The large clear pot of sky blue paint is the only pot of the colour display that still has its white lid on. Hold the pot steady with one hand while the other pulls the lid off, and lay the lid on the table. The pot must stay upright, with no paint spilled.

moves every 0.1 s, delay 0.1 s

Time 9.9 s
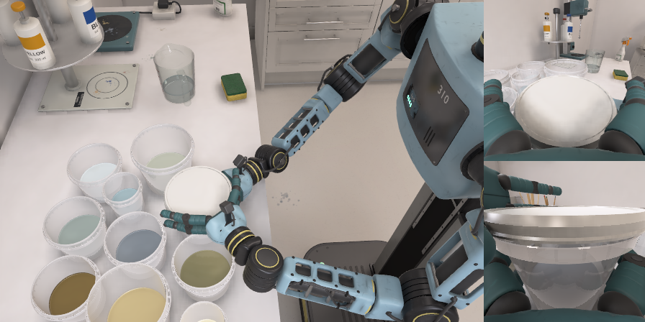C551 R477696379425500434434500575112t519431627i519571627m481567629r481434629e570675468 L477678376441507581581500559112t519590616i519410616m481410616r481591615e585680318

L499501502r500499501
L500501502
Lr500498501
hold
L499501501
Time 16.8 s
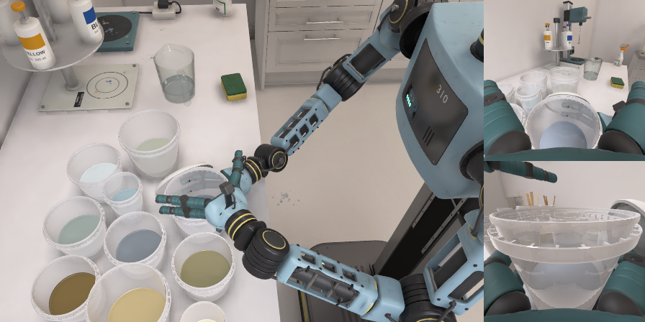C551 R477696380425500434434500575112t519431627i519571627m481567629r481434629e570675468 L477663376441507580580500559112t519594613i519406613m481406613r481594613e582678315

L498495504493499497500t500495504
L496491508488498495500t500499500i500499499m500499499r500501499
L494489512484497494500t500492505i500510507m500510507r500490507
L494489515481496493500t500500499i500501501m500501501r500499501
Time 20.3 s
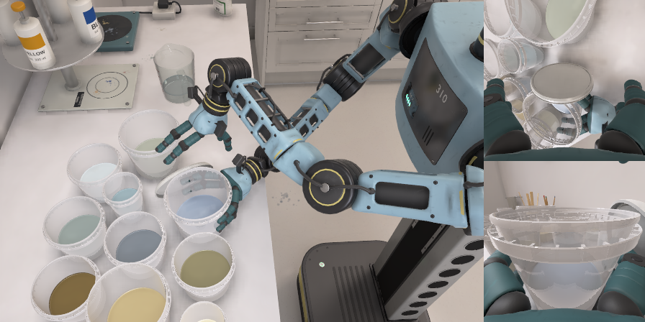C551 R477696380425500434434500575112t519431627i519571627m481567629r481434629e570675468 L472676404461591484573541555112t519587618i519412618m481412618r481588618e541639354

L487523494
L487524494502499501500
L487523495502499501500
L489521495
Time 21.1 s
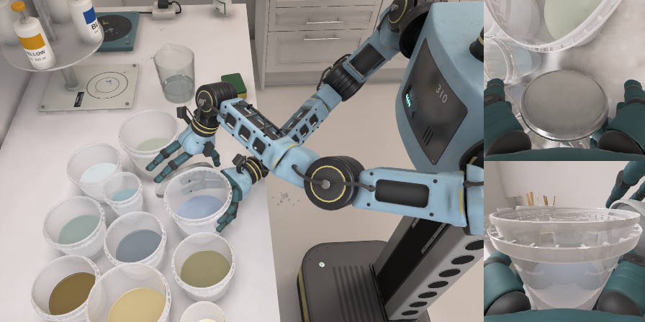C551 R477696380425500434434500575112t519431627i519571627m481567629r481434629e570675468 L464689401460591486572540557112t519587618i519412618m481412618r481588618e542639356

hold
hold
hold
hold
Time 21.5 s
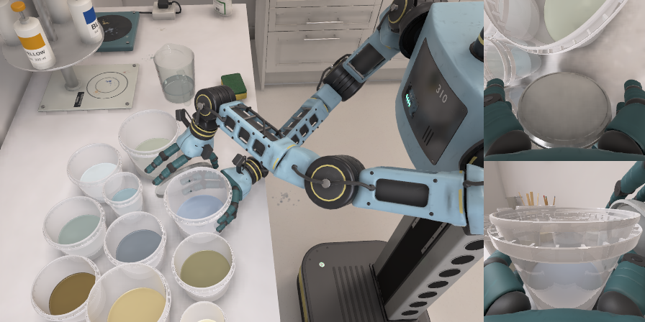C551 R477696380425500434434500575112t519431627i519571627m481567629r481434629e570675468 L463691401459590486571541557112t519587618i519412618m481412618r481588618e542639357

Lt500493504i500505502m500506503r500494503
L501501498t500488508i500511507m500512508r500488508
Li500511506m500512507r500488507
Lt500496502i500506503m500504502r500496502
Lt500497501i500504502m500497497r500503497
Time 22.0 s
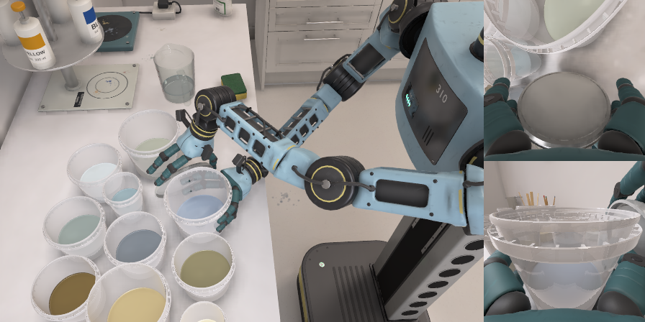C551 R477696380425500434434500575112t519431627i519571627m481567629r481434629e570675468 L463691401459590486571541557112t519578624i519420623m481419622r481581622e542640356

Lt500496502i500505503m500501500r500499500
Lt500494504i500508505m500504503r500496503
Lt500495503i500507504
Lt500495503i500506503m500506504r500494504
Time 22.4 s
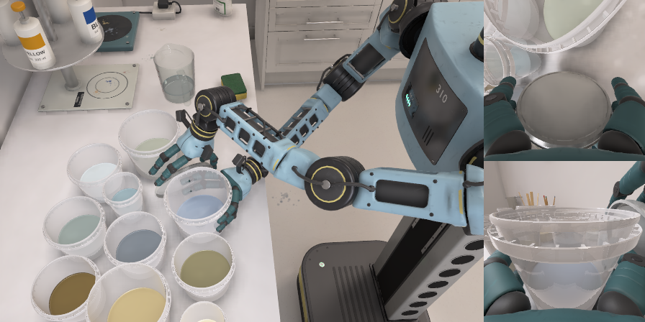C551 R477696380425500434434500575112t519431627i519571627m481567629r481434629e570675468 L463691401460590486571541557112t519573627i519426626m481418621r481582621e542640356

Li500505502m500507503r500494503
Lt500505497i500495497m500507504r500493504
Li500494497m500508505r500492505
Lm500509506r500491506
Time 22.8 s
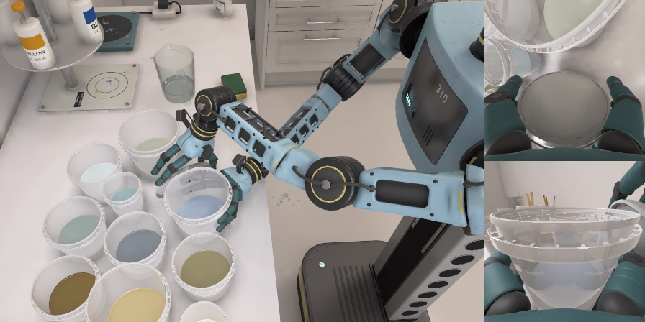C551 R477696380425500434434500575112t519431627i519571627m481567629r481434629e570675468 L463691401460590486571541557112t519570629i519431629m481420622r481581622e542640356

L500500499t500502499m500510506r500490506
L499498500m500511506r500489506
L498496501m500512507r500488506
L498492502m500513507r500487507
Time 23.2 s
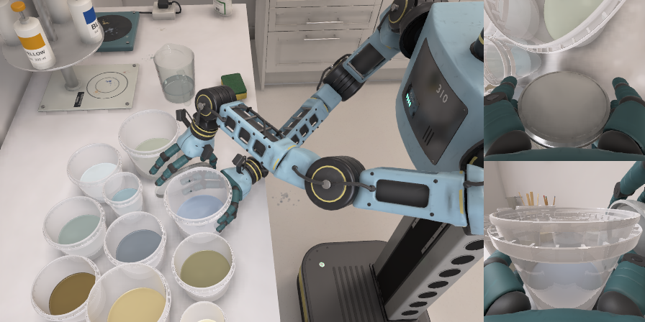C551 R477696380425500434434500575112t519431627i519571627m481567629r481434629e570675468 L463690401460590486571540557112t519575626i519425626m481420623r481580623e542640356

L498488502m500514507r500486507
L499484501m500514507r500485507e495490498
L500481500m500515507r500484507
L500480499m500516507
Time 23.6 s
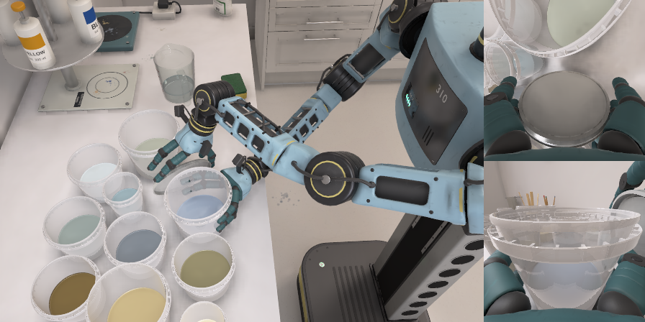C551 R477696380425500434434500575112t519431627i519571627m481567629r481434629e570675468 L463687402460590486571541557112t519575626i519425626m481421624r481580623e541637357

L500479498m500517508r500483508
L500481499m500518508
L500484499r500482508
L500490499m500519508r500481508
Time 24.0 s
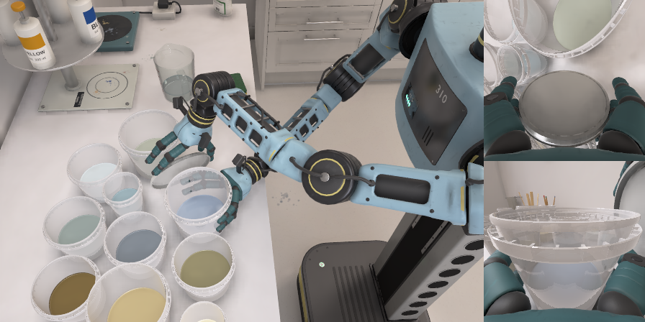C551 R477696380425500434434500575112t519431627i519571627m481567629r481434629e570675468 L463681402459590487571541557112t519575626i519425626m481421624r481579624e540635356

Lr500480508
L501498499m500520508r500480508
hold
hold
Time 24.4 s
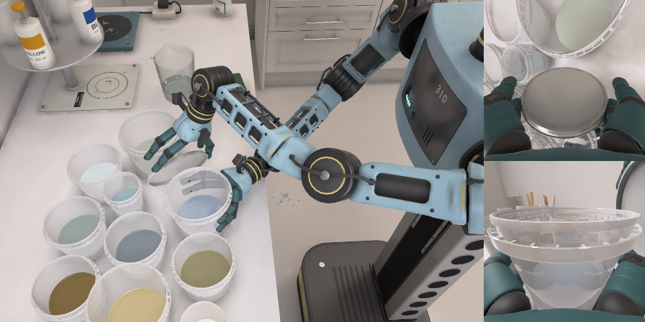C551 R477696380425500434434500575112t519431627i519571627m481567629r481434629e570675468 L463678402459590486571541557112t519575626i519425626m481425626r481575626e539634356

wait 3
L500500498
Lm500516506
hold
hold
L501496498
L501491498
L501484498r500485506
L501478497
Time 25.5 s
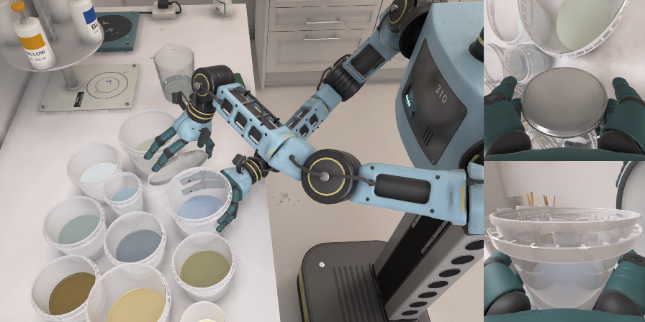C551 R477696380425500434434500575112t519431627i519571627m481567629r481434629e570675468 L463677402459590486571541557112t519575626i519425626m481425626r481575626e539634355

L501471497
L502466496501500500500
L503466496503500502500
L504468496507500504500
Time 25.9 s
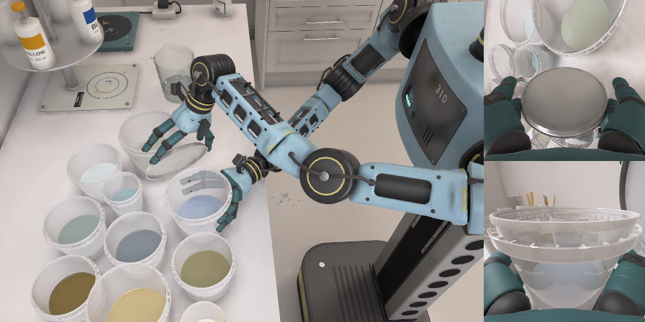C551 R477696380425500434434500575112t519431627i519571627m481567629r481434629e570675468 L463669401459590487571540557112t519575626i519425626m481425626r481575626e538632354

L505474496512500507500
L505479495516500509500m500515505e498521467
L505483495519500510500e501525463
L506485495520500511500e504527465
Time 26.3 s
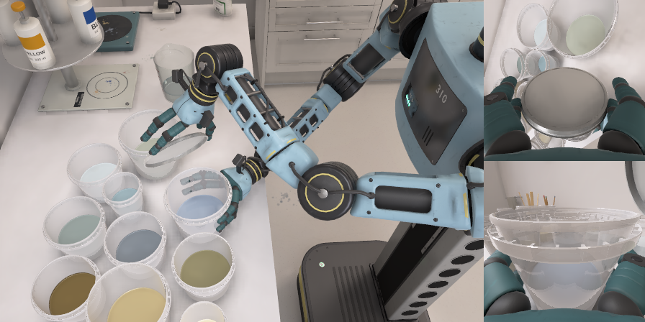C551 R477696380425500434434500575112t519431627i519571627m481567629r481434629e570675468 L464660401454589497569538562112t519575626i519425626m481425626r481575626e537635347

L508486495521500512500r500486506
L509486495521500512500
L510487495521499512500m500515506
L511488496521499512500
